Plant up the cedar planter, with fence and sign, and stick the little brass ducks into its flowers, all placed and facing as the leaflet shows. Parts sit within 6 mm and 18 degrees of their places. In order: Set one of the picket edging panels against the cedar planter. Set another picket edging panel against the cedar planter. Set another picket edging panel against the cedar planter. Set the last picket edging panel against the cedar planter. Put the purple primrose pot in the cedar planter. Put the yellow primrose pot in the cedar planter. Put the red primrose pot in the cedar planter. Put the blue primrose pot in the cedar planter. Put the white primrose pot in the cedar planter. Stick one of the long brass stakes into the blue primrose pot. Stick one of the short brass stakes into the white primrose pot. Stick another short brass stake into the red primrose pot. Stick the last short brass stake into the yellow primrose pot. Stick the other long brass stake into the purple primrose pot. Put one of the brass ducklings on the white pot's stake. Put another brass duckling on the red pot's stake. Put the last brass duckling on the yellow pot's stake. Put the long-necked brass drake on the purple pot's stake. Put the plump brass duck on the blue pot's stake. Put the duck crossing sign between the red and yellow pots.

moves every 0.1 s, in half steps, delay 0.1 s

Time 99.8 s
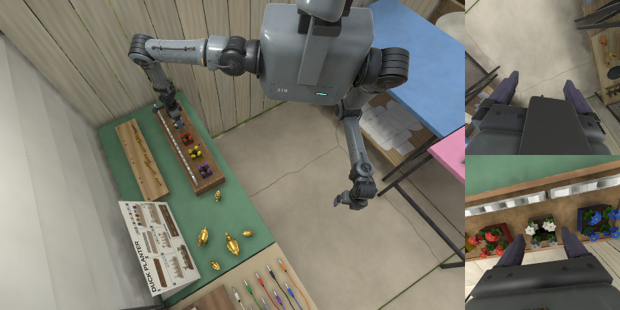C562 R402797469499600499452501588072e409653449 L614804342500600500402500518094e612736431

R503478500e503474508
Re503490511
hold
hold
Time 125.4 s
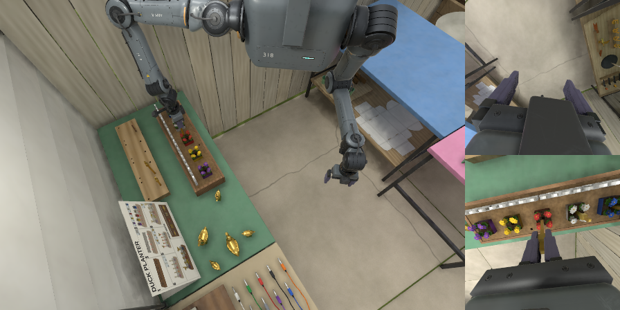C562 R416777443500600500451500587013e396638468 L602784364500600500402500518094e600716454

R501536501
R500518500
R500510500
hold
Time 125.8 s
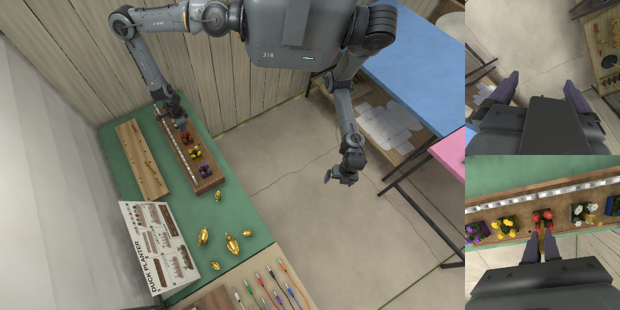C562 R416782443500600500451500587013e396643465 L602784364500600500402500518094e600716454

hold
hold
R500504500500500497500
R499510501503500494500
R499516501
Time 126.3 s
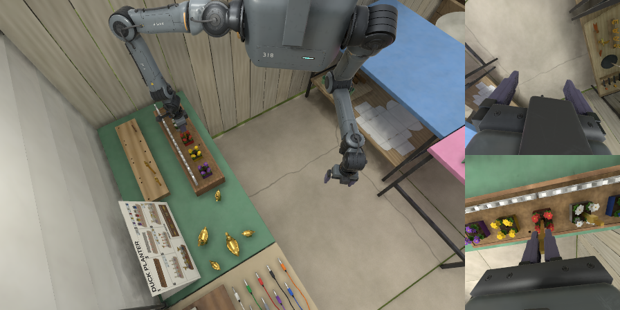C562 R416784443502600501451500587013e396644465 L602784364500600500402500518094e600716454

R500518500
R501522501
R499526501
R499532499
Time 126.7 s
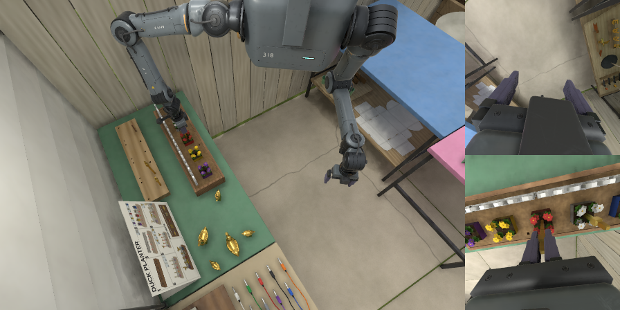C562 R416789444502600501451500587013e396648463 L602784364500600500402500518094e600716454

R500534497
R501532499e504526479
R501526501
R499514499
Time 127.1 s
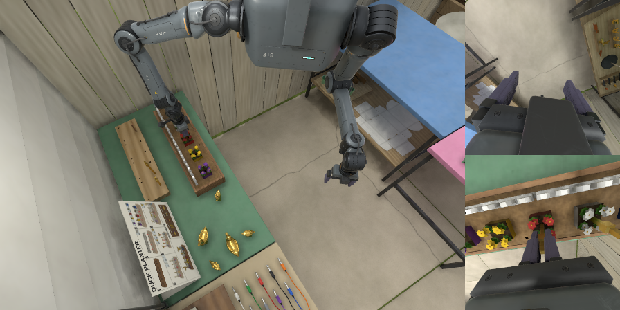C562 R416796443502600501451500587013e397654458 L602784364500600500402500518094e600716454

hold
hold
R500502500500500500500
R500502500500500500519
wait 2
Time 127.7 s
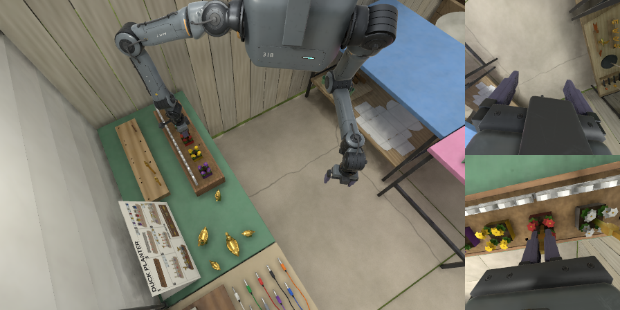C562 R416796443503600501451500587017e397654458 L602784364500600500402500518094e600716454

hold
hold
hold
R500494500
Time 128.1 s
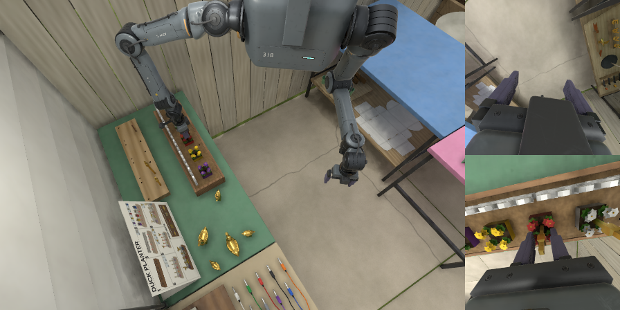C562 R416796443503600501451500587032e397654458 L602784364500600500402500518094e600716454

R499470499
R497442497
R491426489
R484424473500500500504
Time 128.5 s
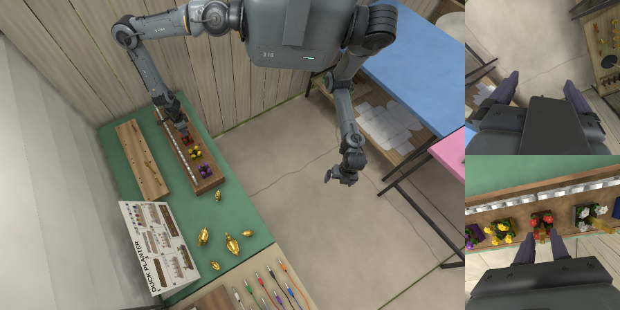C562 R415785442502600501451500587032e396645463 L602784364500600500402500518094e600716454

R468450441
R455482414
R451496402
R451496402499500501500
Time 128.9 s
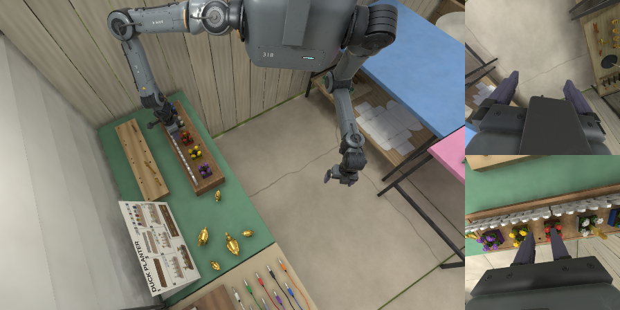C562 R406779426502600501451501587036e396644462 L602784364500600500402500518094e600716454

R451496404
R451496404
R449496403
R451498404500500503500
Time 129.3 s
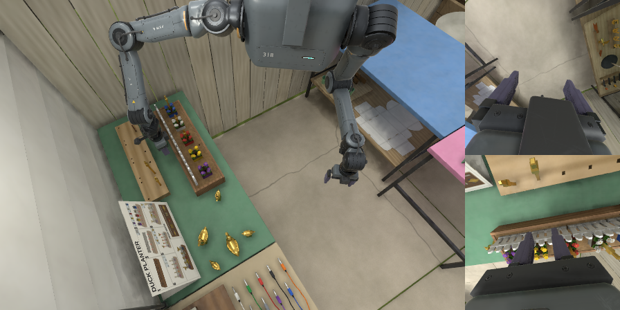C562 R395778405502600500451501587036e396650452 L602784364500600500402500518094e600716454

R452504406e512530431
R454512410
R459534421499500501500
R470558442
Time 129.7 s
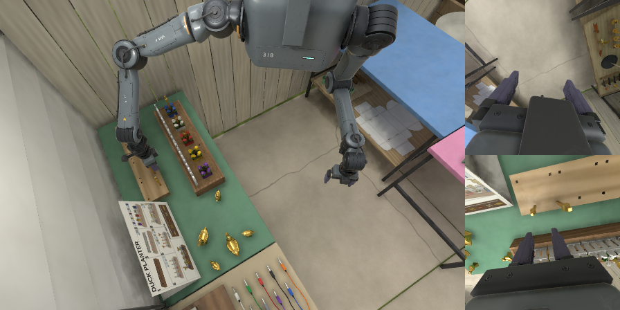C562 R385781385501600500451501587036e400659436 L602784364500600500402500518094e600716454

R483554466500500503500
R493538485
R494524497
R499514501
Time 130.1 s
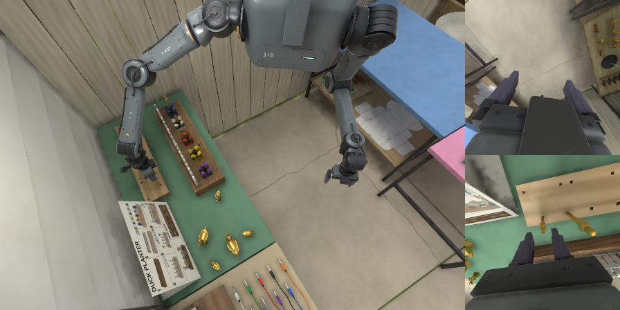C562 R382790380500600500451500587036e405667427 L602784364500600500402500518094e600716454

hold
hold
hold
R501520501
R503542503
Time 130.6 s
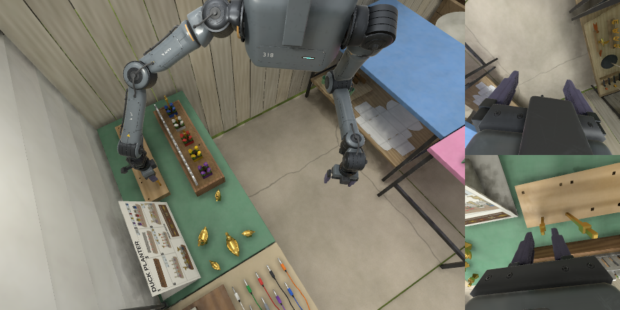C562 R382791380500600499451500587036e406669426 L602784364500600500402500518094e600716454

R504556501
R501558501500500500464
R500548500
R500532500
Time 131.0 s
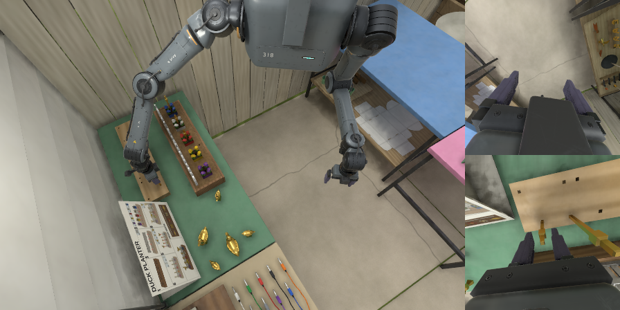C562 R383803381500600500451500587036e415679420 L602784364500600500402500518094e600716454

R500514500
hold
R497500500
hold
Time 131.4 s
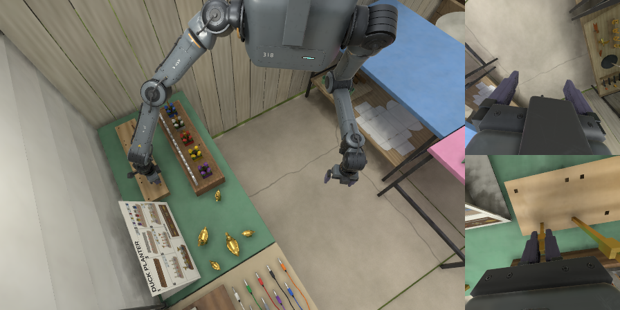C562 R382806381500600500451500587013e417681419 L602784364500600500402500518094e600716454

hold
hold
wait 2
R500502497
hold
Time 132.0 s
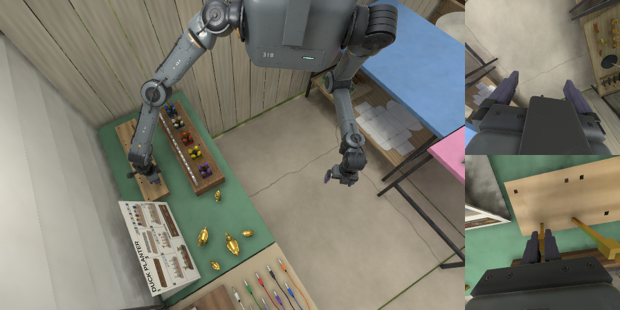C562 R382806381500600500451500587013e418681418 L602784364500600500402500518094e600716454

hold
hold
R499478499
R501452499
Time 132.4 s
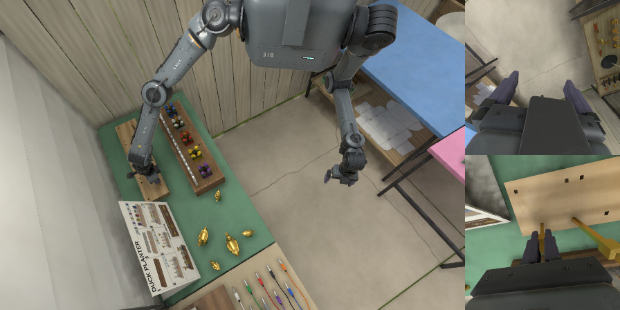C562 R383805380500600500451500587013e415679420 L603784364500600500402500518094e600716454

R501432504
R510426510
R533426526
R553428540
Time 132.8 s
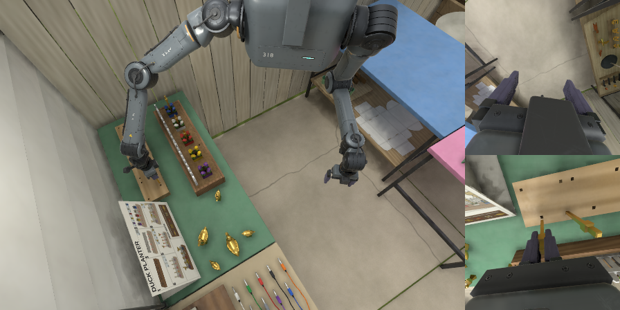C562 R386789383499600500451500587013e403665432 L602784364500600500402500518094e600716454

R561430549
R561430549
R561430549
R563432550
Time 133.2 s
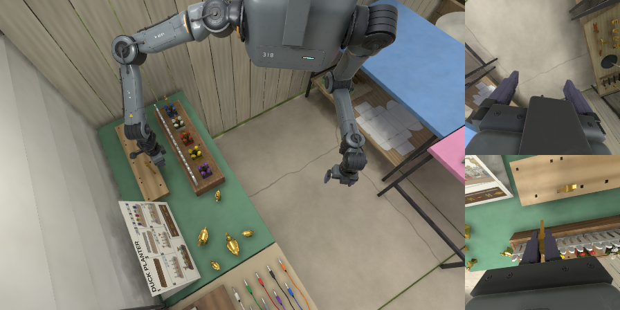C562 R399773394499600499451500587013e397652447 L602784364500600500402500518094e600716454

R566440553
R571452556
R577474561
R580496564
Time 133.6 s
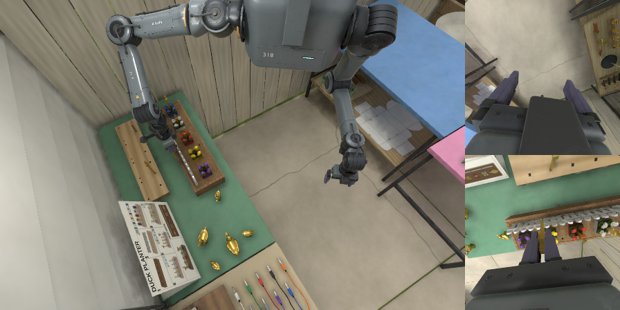C562 R415763406499600499451500587013e395643458 L602784364500600500402500518094e600716454

R573524560
R563548550
R544568535
R526576519
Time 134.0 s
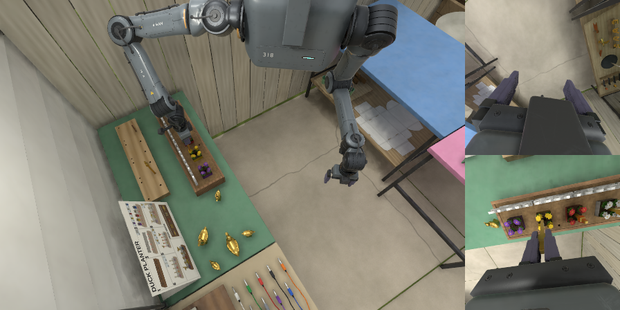C562 R429772417500600500451500587013e396648457 L602784364500600500402500518094e600716454

R511560508e505534472
R503536503
R497518500
R499510501
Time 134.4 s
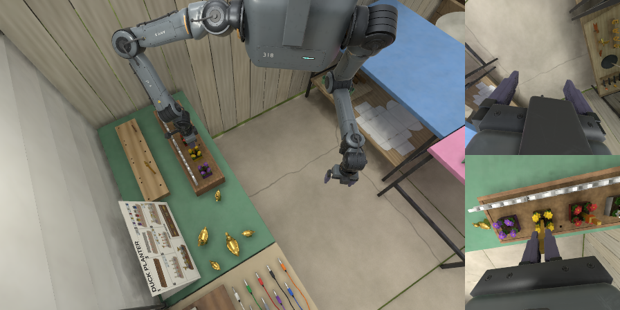C562 R430782418500600500451500587013e397653453 L602784364500600500402500518094e600716454

R500504500
hold
hold
R499506501503500497500
R499512501503500494500
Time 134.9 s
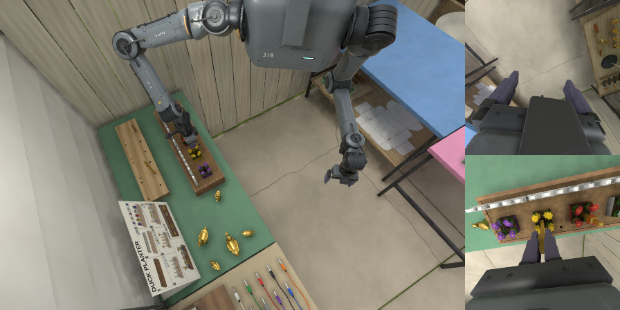C562 R430783418500600500451500587013e397654452 L602784364500600500402500518094e600716454

R500514500501500496500
R500516500
R503522500
R500526500
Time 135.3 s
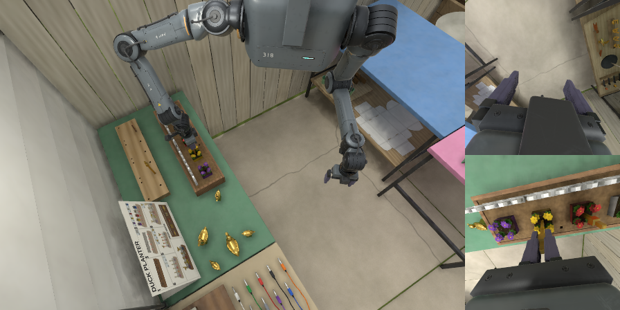C562 R430787418503600501451500587013e398657450 L602784364500600500402500518094e600716454

R500530500
R500534500
R500532500
R500524500
